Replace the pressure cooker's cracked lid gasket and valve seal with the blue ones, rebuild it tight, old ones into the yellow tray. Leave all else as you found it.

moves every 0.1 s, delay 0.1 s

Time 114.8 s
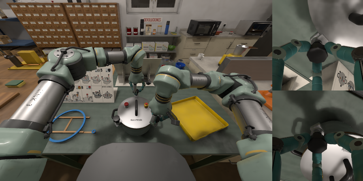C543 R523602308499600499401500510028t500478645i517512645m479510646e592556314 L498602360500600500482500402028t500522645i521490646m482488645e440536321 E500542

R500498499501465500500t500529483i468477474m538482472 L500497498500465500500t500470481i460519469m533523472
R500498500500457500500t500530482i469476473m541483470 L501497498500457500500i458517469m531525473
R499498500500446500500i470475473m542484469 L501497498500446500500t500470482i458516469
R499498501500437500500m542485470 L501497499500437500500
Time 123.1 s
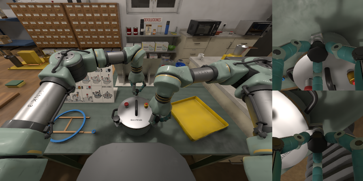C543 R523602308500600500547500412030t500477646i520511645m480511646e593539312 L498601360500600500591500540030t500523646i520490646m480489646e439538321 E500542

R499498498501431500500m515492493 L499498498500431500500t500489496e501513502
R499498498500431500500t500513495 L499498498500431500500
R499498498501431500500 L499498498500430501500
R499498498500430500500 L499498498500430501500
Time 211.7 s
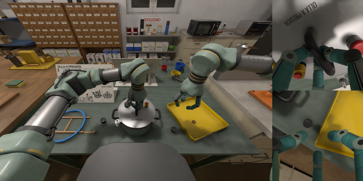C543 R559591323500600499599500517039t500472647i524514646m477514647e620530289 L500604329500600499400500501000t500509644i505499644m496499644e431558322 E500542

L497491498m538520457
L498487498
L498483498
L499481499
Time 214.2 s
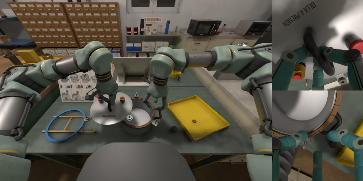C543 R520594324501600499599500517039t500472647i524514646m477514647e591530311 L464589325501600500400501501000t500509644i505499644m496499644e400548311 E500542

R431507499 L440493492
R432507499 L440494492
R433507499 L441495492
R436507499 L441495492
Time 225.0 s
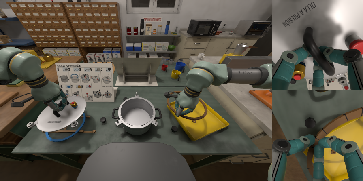C543 R558603317500600499566501575005t500486646i506507645m494506644e622535289 L404592319500600500400500501000t500509644i505499644m496499644e360548266 E500542

R556519494501488500500
R555522494501488500500
R552525494501489499500
R546527494500489499500
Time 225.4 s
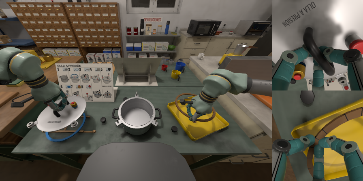C543 R576610316499600500555501584004t500486646i506507645m495506644e633540274 L404592319500600500400500501000t500509644i505499644m496499644e360548266 E500542

R534524496500492499500
R521520497500494500500
R510512498t499523486i486484488
hold
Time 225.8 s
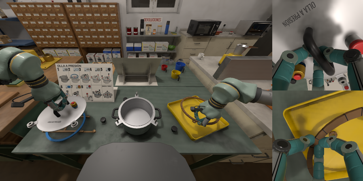C543 R589619315500600499546501589004t500486646i506507645m495506644e637546265 L404592319500600500400500501000t500509644i505499644m496499644e359548266 E500542

hold
hold
hold
hold
hold
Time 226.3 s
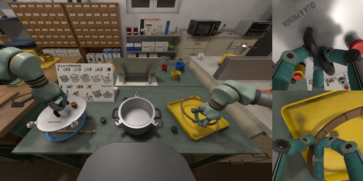C543 R590621314500600499545501589004t500486646i506506645m495506644e638546265 L404592319500600500400500501000t500509644i505499644m496499644e360548266 E500542

R500499499
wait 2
R500505500501500499500i487485489m516481485 L506492499
R499512500502500499500 L514489500
R499524501503500498500 L529486502
R499533501504500499500 L543487504
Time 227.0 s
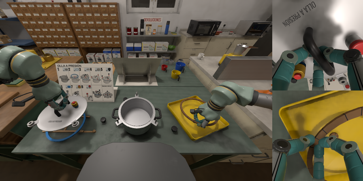C543 R590623315501600500545499589005t500486646i506506645m495506644e638547265 L406591319500600500400500501000t500509644i505499644m496499644e360548268 E500542

R500534500 L554489505
R500528500t499524485m516480484 L559492505
R501519499 L561494505
R500512499 L561495504
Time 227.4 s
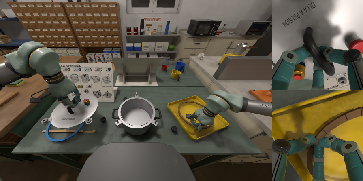C543 R589635315501600503545497589004t500486646i506506645m495506644e636551268 L426588321500600500400500501000t500509644i505499644m496499644e369547284 E500542

R500506498 L561496504
L560496505
L560497505
L560497505
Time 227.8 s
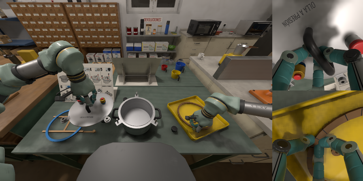C543 R589636315501600503545497589004t500486646i506506645m495506644e636552268 L446588323500600500400500501000t500509644i505499644m496499644e383547299 E500542

L560498505
L560498505
Rt499524485i488485490m515480484 L560499505
L560499505
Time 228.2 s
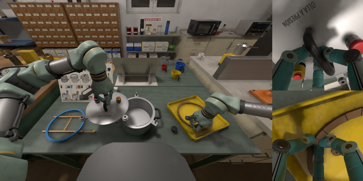C543 R589637315501600503545497589005t500486646i507506645m495506644e636552268 L466589326500600499400500500000t500509644i505499644m496499644e400548312 E500542

L559499505
L559499505
L557499504
L554499504
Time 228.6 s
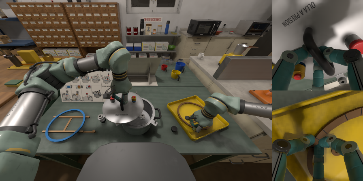C543 R589637315501600503545497589005t500486646i507506645m495506644e636552268 L484590328500600499400500501000t500509644i505499644m496499644e414548318 E500542

L543499503
L531498502
R499498499 L516497501
hold
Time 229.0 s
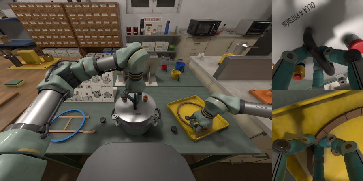C543 R589637315501600503545497589005t500486646i507506645m495506644e636552268 L499591329500600499400500501000t500509644i505499644m496499644e431548322 E500542

hold
hold
hold
hold
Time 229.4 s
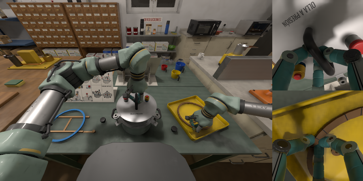C543 R589636315501600503545497589005t500486646i507506645m495506644e636552268 L499591329500600500400500501000t500509644i505499644m496499644e431548322 E500542

Ri489485490m515479484
R499498498501500499500 L498496498
R498498498 L497496498
hold
hold
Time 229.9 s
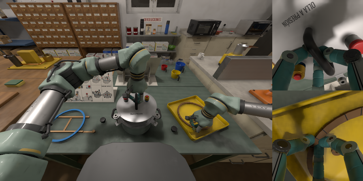C543 R589637315502600504545496589005t500486646i507506645m495506644e636552268 L499591329500600500400500501000t500509644i505499644m496499644e431548322 E500542

R499498499
hold
hold
Rt499525484i490486491m514479484 L499497498
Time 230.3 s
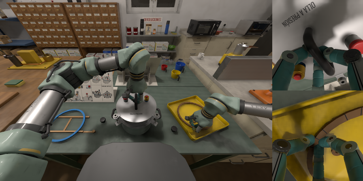C543 R589637315502600504545496589005t500486646i507506645m495506644e636552268 L499591329500600500400500501000t500509644i505499644m496499644e431548322 E500542

L499499498502500501500
L500501497503501502500
L500502497
L500502497502501502500
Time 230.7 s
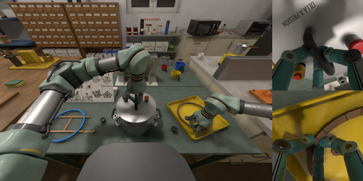C543 R589637315502600504545496589005t500486646i507506645m495506644e636552268 L499592329499600502400499501000t500509644i505499644m496499644e432549322 E500542

L500503497
L500504498501500501500
L499504498
L499503499
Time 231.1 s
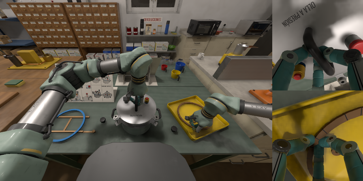C543 R589637315502600504545496589005t500486646i507506645m495506644e636552268 L499595329498600503400497502000t500509644i505499644m496499644e432550322 E500542

L499503498
L499503498
L499503498
L499503498
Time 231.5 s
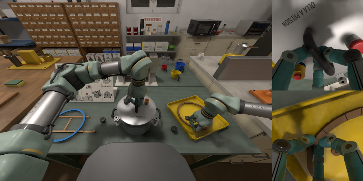C543 R589637315502600504545496589005t500486646i507506645m495506644e636552268 L499597329497600503400497502000t500509644i505499644m496499644e432551322 E500542

L499503499
L499503499
L499503499
Rt499525484i491486492m513478485 L499503499
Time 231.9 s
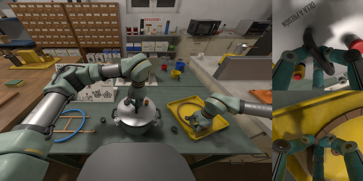C543 R589637315502600504545496589005t500486646i507506645m495506644e636552268 L499600329497600503400497502000t500509644i505499644m496499644e432553322 E500542

L499503498
L499503498
L499503498
L499503499
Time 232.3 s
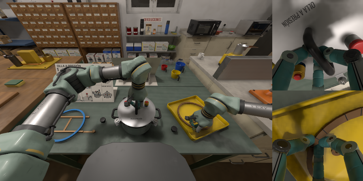C543 R589637315502600504545496589005t500486646i507506645m494506644e636552268 L499602329497600503400497501000t500509644i505499644m496499644e432555322 E500542

L499503499
L499503499
L499502498
hold
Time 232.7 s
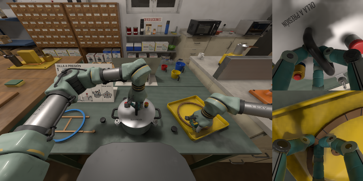C543 R589637315502600504545496589005t500486646i507506645m494506644e636552268 L499604329497600503400497501000t500509644i505499644m496499644e432557322 E500542

Lt500470476
L499496499
hold
hold
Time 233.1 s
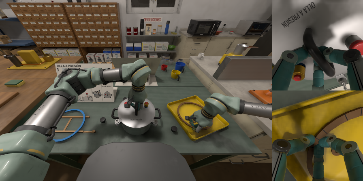C543 R589637315502600504545496589005t500486646i507506645m494506644e636552268 L499604329497600503400497501000t500508644i505499644m496499644e432557322 E500542

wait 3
Rt499519489i493492495m511485490 L499498499t500471477i463519459m537519458
R499497499t500506498i498497499m503495498 Lt500482487i474513476m526513475
R499496499t500499500i501500500m499500500 L499496498t500504499i500498496m500498496
R499494499t500498500i502501500m498501500 L499494498t500518503i518488502m482488502
R499489499t500497499i503501499m497501499 L498487498t500518503i521486503m479486503
